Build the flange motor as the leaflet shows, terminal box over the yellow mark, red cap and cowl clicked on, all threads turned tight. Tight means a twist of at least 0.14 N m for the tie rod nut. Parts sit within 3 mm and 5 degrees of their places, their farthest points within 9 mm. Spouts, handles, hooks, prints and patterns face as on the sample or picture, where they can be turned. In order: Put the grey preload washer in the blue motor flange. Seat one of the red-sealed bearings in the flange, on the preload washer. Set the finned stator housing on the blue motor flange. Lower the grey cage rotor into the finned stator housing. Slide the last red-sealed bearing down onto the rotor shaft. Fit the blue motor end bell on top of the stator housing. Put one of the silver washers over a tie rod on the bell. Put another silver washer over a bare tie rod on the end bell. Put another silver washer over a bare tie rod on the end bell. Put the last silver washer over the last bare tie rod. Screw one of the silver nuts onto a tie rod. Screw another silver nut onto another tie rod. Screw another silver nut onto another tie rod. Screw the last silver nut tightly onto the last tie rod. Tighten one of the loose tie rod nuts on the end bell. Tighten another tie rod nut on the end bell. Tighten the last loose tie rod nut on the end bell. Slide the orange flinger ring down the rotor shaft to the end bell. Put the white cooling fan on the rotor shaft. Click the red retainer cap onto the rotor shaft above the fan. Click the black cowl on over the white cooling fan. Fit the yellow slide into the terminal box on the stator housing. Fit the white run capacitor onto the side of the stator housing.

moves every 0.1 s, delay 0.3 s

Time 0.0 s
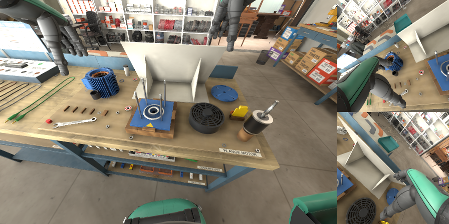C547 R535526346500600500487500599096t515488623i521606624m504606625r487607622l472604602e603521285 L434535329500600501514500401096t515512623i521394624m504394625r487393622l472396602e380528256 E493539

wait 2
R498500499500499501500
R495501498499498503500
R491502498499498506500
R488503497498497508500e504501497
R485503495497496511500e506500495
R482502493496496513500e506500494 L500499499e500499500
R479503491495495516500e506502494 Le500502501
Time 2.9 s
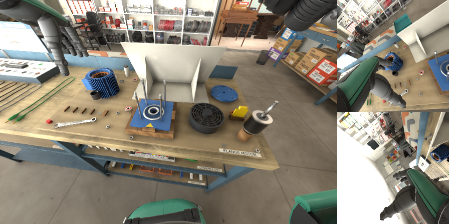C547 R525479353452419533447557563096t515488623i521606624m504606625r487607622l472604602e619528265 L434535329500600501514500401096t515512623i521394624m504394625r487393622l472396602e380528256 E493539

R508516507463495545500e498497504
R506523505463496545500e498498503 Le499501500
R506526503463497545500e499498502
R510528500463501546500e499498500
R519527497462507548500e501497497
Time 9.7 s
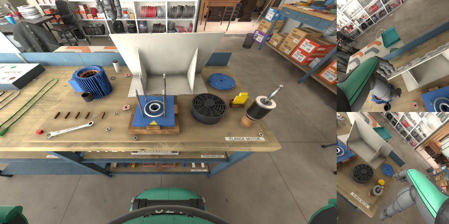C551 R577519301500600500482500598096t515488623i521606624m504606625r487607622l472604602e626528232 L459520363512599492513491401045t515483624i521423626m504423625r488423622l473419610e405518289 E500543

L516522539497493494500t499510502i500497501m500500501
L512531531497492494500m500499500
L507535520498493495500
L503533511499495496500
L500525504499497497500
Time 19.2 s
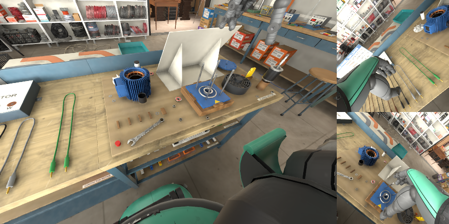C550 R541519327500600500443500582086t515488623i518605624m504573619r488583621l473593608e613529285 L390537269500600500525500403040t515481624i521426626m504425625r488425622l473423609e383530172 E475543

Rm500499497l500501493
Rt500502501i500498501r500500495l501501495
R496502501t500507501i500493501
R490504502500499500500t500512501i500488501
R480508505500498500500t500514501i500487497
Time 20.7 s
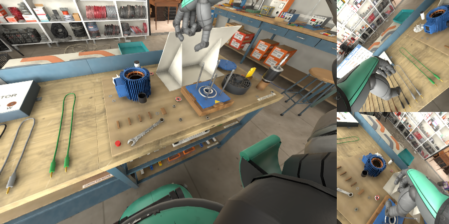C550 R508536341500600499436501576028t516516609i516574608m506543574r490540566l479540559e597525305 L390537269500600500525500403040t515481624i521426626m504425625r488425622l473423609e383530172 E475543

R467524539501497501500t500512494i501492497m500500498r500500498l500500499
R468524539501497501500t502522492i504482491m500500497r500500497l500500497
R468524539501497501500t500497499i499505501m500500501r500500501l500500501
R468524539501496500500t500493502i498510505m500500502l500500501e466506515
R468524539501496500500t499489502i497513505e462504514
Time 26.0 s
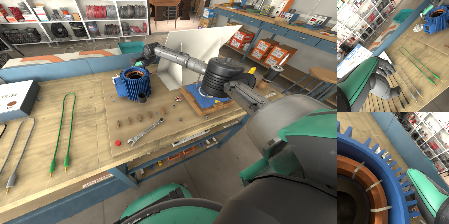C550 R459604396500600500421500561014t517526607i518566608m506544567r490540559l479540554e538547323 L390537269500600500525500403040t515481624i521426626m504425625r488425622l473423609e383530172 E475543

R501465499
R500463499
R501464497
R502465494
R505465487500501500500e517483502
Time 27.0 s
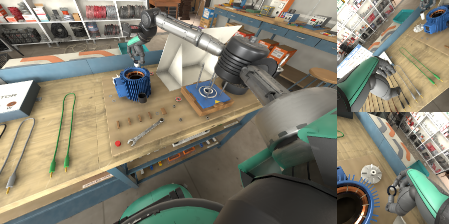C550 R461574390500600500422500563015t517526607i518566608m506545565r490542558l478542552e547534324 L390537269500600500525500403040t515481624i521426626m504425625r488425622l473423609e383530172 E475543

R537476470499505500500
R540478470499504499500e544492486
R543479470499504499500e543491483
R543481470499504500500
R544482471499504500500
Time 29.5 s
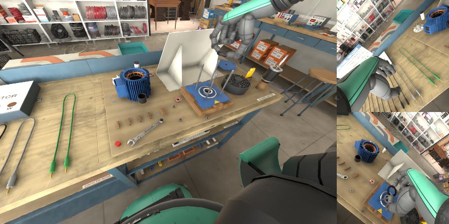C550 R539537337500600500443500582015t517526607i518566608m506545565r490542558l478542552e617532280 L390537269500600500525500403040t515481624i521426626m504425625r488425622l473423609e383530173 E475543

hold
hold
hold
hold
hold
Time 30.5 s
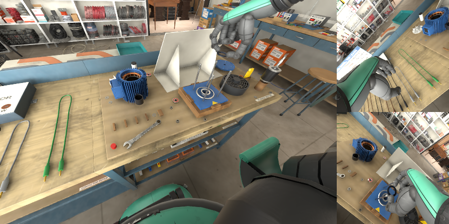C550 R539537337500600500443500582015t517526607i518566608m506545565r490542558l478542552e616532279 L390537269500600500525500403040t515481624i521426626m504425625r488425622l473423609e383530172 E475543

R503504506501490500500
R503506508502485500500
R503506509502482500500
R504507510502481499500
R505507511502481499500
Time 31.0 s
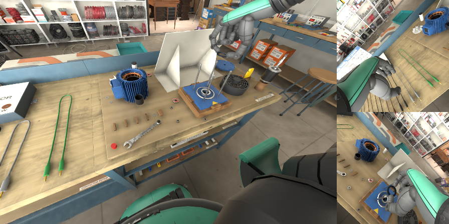C550 R539538338500600501436499577015t518526607i518566608m506545565r490542557l478542552e617532279 L390537269500600500525500403040t515481624i521426626m504425625r488425622l473423609e383530172 E475543

R505508511502481500500
R504507511502481500500
R504507511502481500500
R504508511502481499500
R504508511502481499500
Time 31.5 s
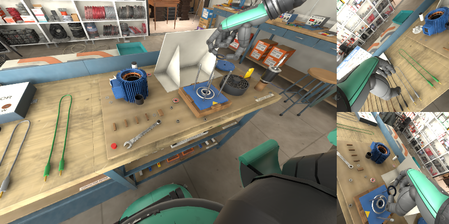C550 R542543344500600505412498547015t518526607i518566608m506545565r490542557l478542552e616532279 L390537269500600500525500403040t515481624i521426626m504425625r488425622l473423609e383530172 E475543

R505507510502480499500
R504507510502480500500
R504507511502481499500
R504507511502481499500
R504508510502481499500
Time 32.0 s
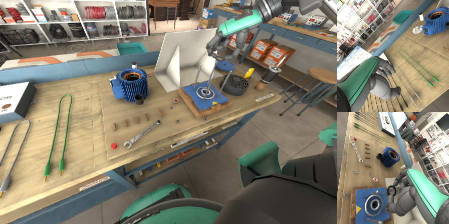C550 R544546350499600508401498517015t518526607i518566608m506545565r490542557l478542552e615532283 L390537269500600500525500403040t515481624i521426626m504425625r488425622l473423609e383530172 E475543

R504509509502481499500
R504509509502481499500
R504509508502480499500
R503509507501481499500
R503511506501487499500
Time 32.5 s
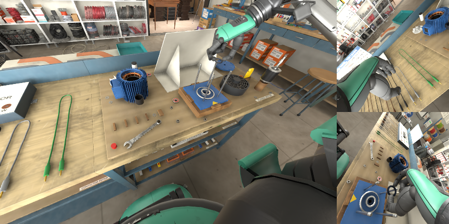C550 R546551356497599511402499478015t518526607i518566608m506545565r490542557l478542552e610532292 L390537269500600500525500403040t515481624i521426626m504425625r488425622l473423609e383530172 E475543

R502514505501493500500
R502520504
R502525504500499500500
R501522502
R500516501
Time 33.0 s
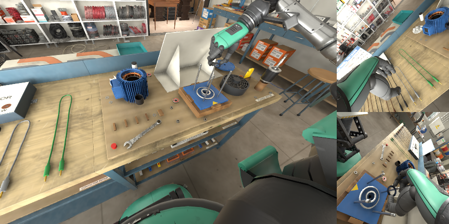C550 R547557358495599511409500459015t518526607i518566608m506545565r490542557l478542552e607532296 L390537269500600500525500403040t515481624i521426626m504425625r488425622l473423609e383530172 E475543

R500508500
hold
hold
hold
hold
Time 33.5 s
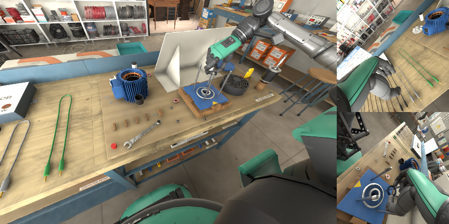C550 R547566359495599511409500458015t518526607i518566608m506545565r490542557l478542552e607534295 L390537269500600500525500403040t515481624i521426626m504425625r488425622l473423609e383530172 E475543

R500504500
R500509499
R501516498
R501522499
R500528499
R500532499
R500533500
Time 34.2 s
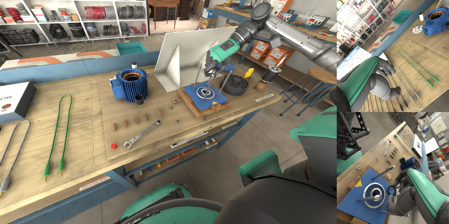C550 R548569359495599511409500458015t518526607i518566608m506545565r490542557l478542552e608534295 L390537269500600500525500403040t515481624i521426626m504425625r488425622l473423609e383530172 E475543

R500529500
R500521500
R501513500
R500506500
hold
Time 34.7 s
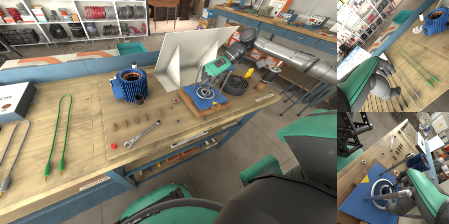C550 R548587359495599511409500458015t518526607i518566608m506545565r490542557l478542552e609536293 L390537269500600500525500403040t515481624i521426626m504425625r488425622l473423609e383530172 E475543

hold
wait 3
R501499500
hold
hold
R500499500
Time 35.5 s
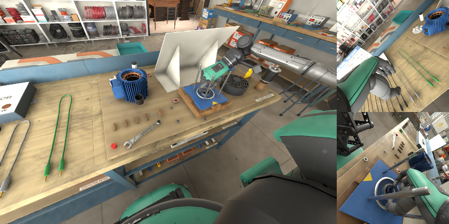C550 R548589359495599511409500458015t518526607i518566608m506545565r490542557l478542552e609536293 L390537269500600500525500403040t515481624i521426626m504425625r488425622l473423609e383530172 E475543

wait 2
R499502500
R499504500
R499504500
R500503500t500503499i501496499
Rt500501500i500499500
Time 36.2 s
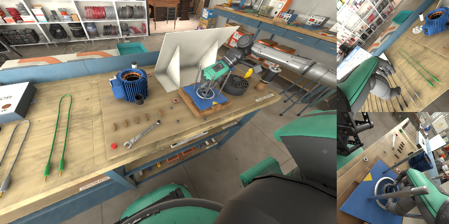C550 R548589359495599511409500458015t518526607i518566608m506545565r490542557l478542552e609536294 L390537269500600500525500403040t515481624i521426626m504425625r488425622l473423609e383530172 E475543

Rt500499500i500501500
R500500500t500498500i500502500
Rt500497500i500503500
Rt499496500i499505500m500499502r500500502l500500502
Ri499505500
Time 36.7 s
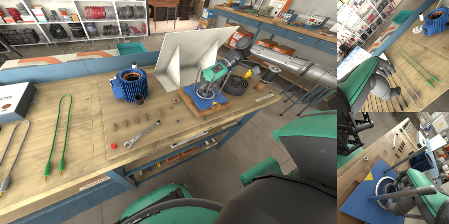C550 R548590359495599511409500458015t518525607i518567608m506545565r490542557l478542552e608537294 L390537269500600500525500403040t515481624i521426626m504425625r488425622l473423609e383530172 E475543

Ri499504500r500499502l500499501
R500499500
R500496500
R500491500m500500501l501500501
R500482500t500501500i500499500m500500504r500500502
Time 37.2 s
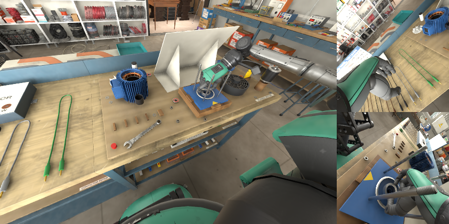C550 R548590359495599511409500458022t517521607i517572608m506544566r490542559l478541554e608537294 L390537269500600500525500403040t515481624i521426626m504425625r488425622l473423609e383530172 E475543

R500473500t500501499m500500506l500500503
R500466499m500500505r500500502
R500462499m500500503r500500502
R500465500m500500502l500500502
R500470500r500500502
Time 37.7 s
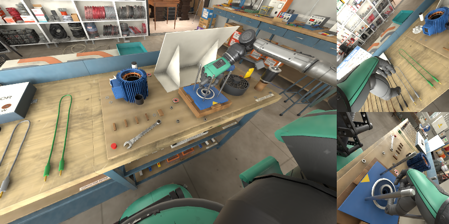C550 R547583359495599511409500458021t517521607i517572608m506544570r490541561l478541555e609536294 L390537269500600500525500403040t515481624i521426626m504425625r488425622l473423609e383530172 E475543

R500479500
R500486500r500500502l501499501
R500494500r500499502
hold
Rl500499501
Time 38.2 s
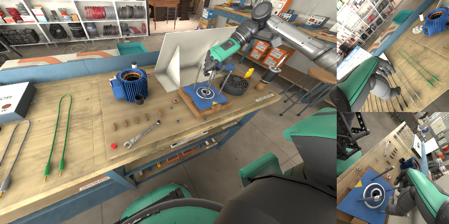C550 R548567359495599511409500458021t517522606i517572608m506544574r490541564l478540558e608534295 L390537269500600500525500403040t515481624i521426626m504425625r488425622l473423609e383530172 E475543

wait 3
R500495500t500498500i500502500
R500489500
R499480500
R497476499
R494480499500501500500
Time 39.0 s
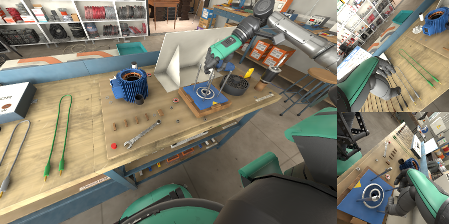C550 R547565359495599511409500458021t517521606i517573608m506544574r490540566l478539560e607534295 L390537269500600500525500403040t515481624i521426626m504425625r488425622l473423609e383530172 E475543

R492488499500504500500
R487497498500510500500
R482502497500515500500
R478507496500518500500
R476511496500519500500
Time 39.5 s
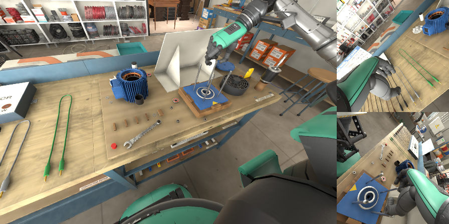C550 R545556359495599511408500461024t517520606i517574608m506544574r490540566l478539560e606533297 L390537269500600500525500403040t515481624i521426626m504425625r488425622l473423609e383530172 E475543

R475514496500519501500
R476514496500519501500
R477515496500519500500
R478516497500519500500
R479518497500519501500
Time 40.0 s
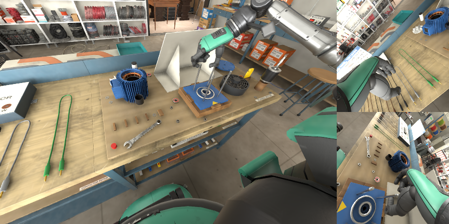C550 R534560357499599512400500491024t517520606i517574608m506544574r490540566l478539560e608533294 L390537269500600500525500403040t515481624i521426626m504425625r488425622l473423609e383530172 E475543

R480520497500519501500
R482522497500519500500
R483523497500518500500
R484524497501518500500
R485524498501519500500
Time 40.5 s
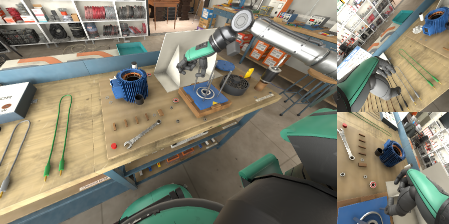C550 R523569355503599511403500526024t517520606i517574608m506544574r490540566l478539560e609534293 L390537269500600500525500403040t515481624i521426626m504425625r488425622l473423609e383530172 E475543

R487523498500518501500
R488522498500516501500e494502508
R492519499500511500500
R495515500501506500500
R498514499
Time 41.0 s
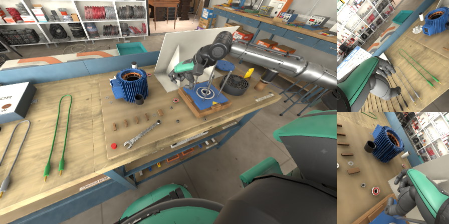C550 R514583354507599509419500558024t517520606i517574608m506544574r490540566l478539560e606537297 L390537269500600500525500403040t515481624i521426626m504425625r488425622l473423609e383530172 E475543

R500511499500501500500
R500507500
hold
hold
hold
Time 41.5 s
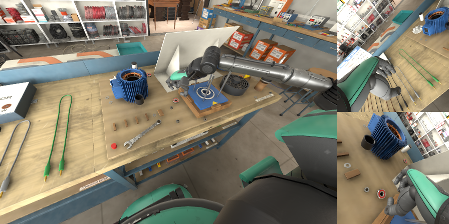C550 R512590354508599509424500565024t517520606i517574608m506544574r490540566l478539560e605538298 L390537269500600500525500403040t515481624i521426626m504425625r488425622l473423609e383530172 E475543

R501504499
R501509499
R501518499
R501524499
R501524499
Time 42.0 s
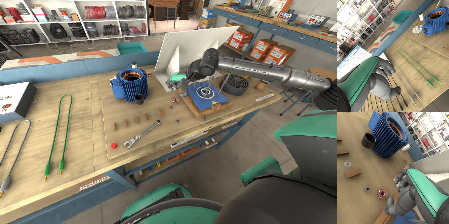C550 R512592354508599509424500565024t517520606i517574608m506544574r490540566l478539560e605538298 L390537269500600500525500403040t515481624i521426626m504425625r488425622l473423609e383530172 E475543

R501520500
R501515500
R500510499
hold
R500502499
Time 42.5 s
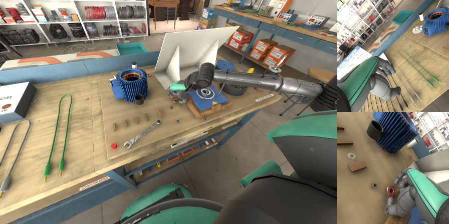C550 R513603353508599509424500565024t517520606i517574608m506544574r490540566l478539560e604540298 L390537269500600500525500403040t515481624i521426626m504425625r488425622l473423609e383530172 E475543

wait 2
R500500499
R500498499t500502500i500498501
R499497500t500504500i500496501
R499498500i500495500
Rt501504500i501495500
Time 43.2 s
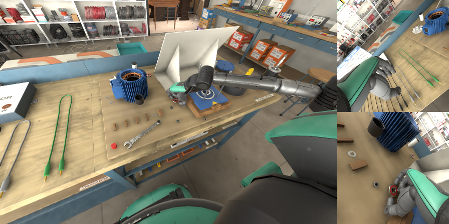C550 R513604353508599509424500565024t517520606i516574607m506544574r490540566l478539560e604541299 L390537269500600500525500403040t515481624i521426626m504425625r488425622l473423609e383530172 E475543

Ri501495500
Rt500502500i500495500
Rt499500500i500498499
Rt500506498i501493497m500500497r500500498l501501498
Rt501512496i502489494r500500497
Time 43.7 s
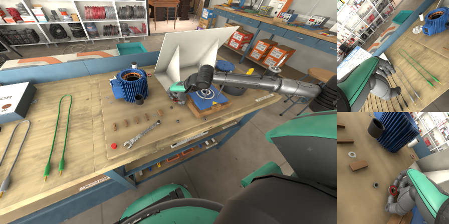C550 R513604353508599509424500565016t517525606i517568608m506544574r490540566l478539560e604541299 L390537269500600500525500403040t515481624i521426626m504425625r488425622l473423609e383530172 E475543

Rt501512495i502488494m500500497l501500497
Rt502515495i503486494m500500497r500500497l501500497
Rm500500497r500500497
Rm500500497r500500497l500500498
Rt501514494m500500497r500500497l500500498
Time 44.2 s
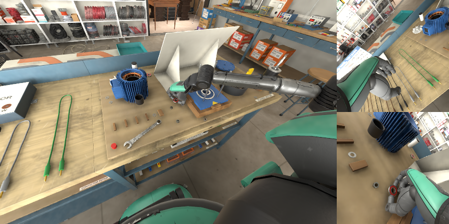C550 R513604353508599509424500565015t517525606i517567607m506544571r490540563l479539557e604541299 L390537269500600500525500403040t515481624i521426626m504425625r488425622l473423609e383530172 E475543

hold
Ri501485493m500500497r499501497l500501498
hold
R500501500
Rm500501498r500501499l500501498
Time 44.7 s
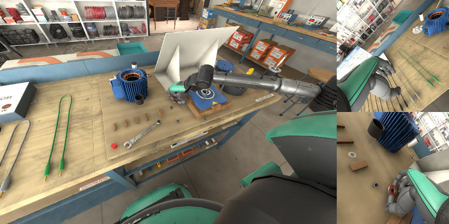C550 R513604353508599509424500565014t517526607i518567608m506544566r490540559l479540553e604541299 L390537269500600500525500403040t515481624i521426626m504425625r488425622l473423609e383530172 E475543

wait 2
R500497500r500501499
R500491500
R502482500
R504475498500501500500
R508469496500503500500
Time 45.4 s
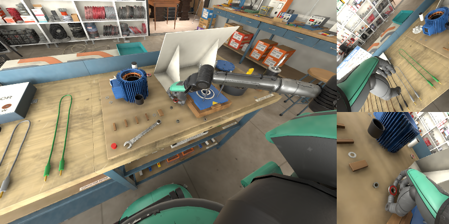C550 R513604353508599509424500565015t517526607i517567608m506545563r490542556l478541551e604541299 L390537269500600500525500403040t515481624i521426626m504425625r488425622l473423609e383530172 E475543

R513466495500506500500
R519461494500508500500
R522456492500509500500
R524453491500509500500
R525453491499510500500
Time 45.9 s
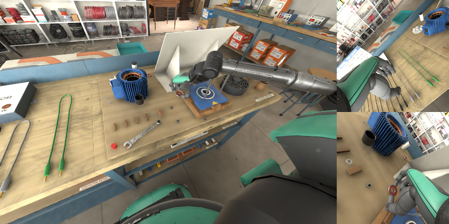C550 R516590352508599509427500568015t517526607i517567608m506545563r490542556l478541551e607537295 L390537269500600500525500403040t515481624i521426626m504425625r488425622l473423609e383530172 E475543

R525455493499510500500
R524459495499510499500
R522466499499509499500
R521473503500508500500
R522479509500507500500
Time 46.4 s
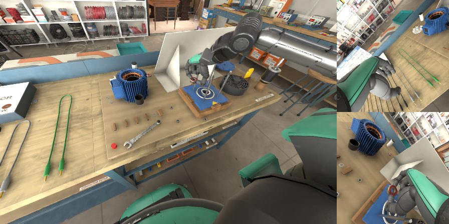C550 R528567348509599508440499580015t517526607i517567608m506545563r490542556l478541551e614532285 L390537269500600500525500403040t515481624i521426626m504425625r488425622l473423609e383530172 E475543

R525483514500507500500
R525493519499507500500
R522502521500506500500
R516509517500504499500e501503499
R510512512500503499500e502503498
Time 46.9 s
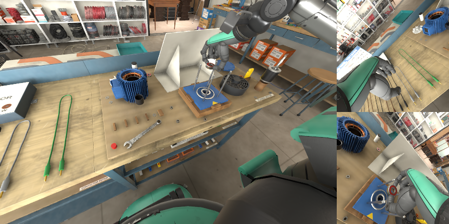C550 R540553351510599506452500588015t517526607i517567608m506545563r490542556l478541551e615531282 L390537269500600500525500403040t515481624i521426626m504425625r488425622l473423609e383530172 E475543

R506519507e503503497
R504523504e504502493
R502521501
R500515500
R499507500
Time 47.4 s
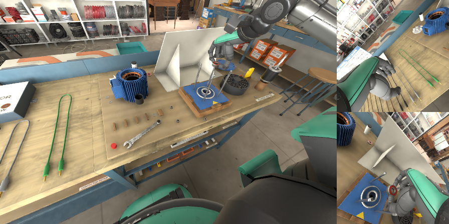C550 R548558358511599504458501591015t517526607i517567608m506545563r490542556l478541551e616532280 L390537269500600500525500403040t515481624i521426626m504425625r488425622l473423609e383530172 E475543

hold
hold
hold
hold
R501504500
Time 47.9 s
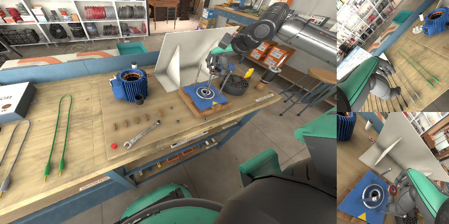C550 R548565359511599505458501591015t517526607i517567608m506545563r490542556l478541551e617532279 L390537269500600500525500403040t515481624i521426626m504425625r488425622l473423609e383530172 E475543

R501509500
R502516499
R502522499
R501528500
R500532500
R500533500
